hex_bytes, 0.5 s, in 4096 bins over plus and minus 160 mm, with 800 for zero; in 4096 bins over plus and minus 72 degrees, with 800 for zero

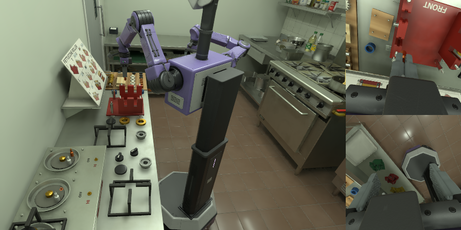R 191 524 1548, 0 100 0, 96 0 -27, 94. L -261 572 1300, 1 100 0, 21 0 -98, 5. Base. Camera 771, 5 55 83, 100 -9 0

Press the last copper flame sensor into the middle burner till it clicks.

8037FC8048008008000007FE8077FC800800800FED800800870
